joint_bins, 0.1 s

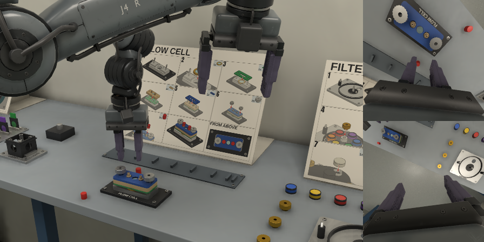R joints 1 1 -15 111 33 -115 88, 398 -149 321, -6 21 -98, 97 -22 -10, 94. L joints 56 27 -130 87 -32 -27 -143, 272 187 69, 0 0 -100, -94 34 0, 34. Torso joints 773. Base. Camera 124 -771 521, 26 90 -36, 96 -29 -3

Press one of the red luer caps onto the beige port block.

128 128 128 128 128 128 128 255 123 132 136 122 127 131 133 83 127 128 128 128
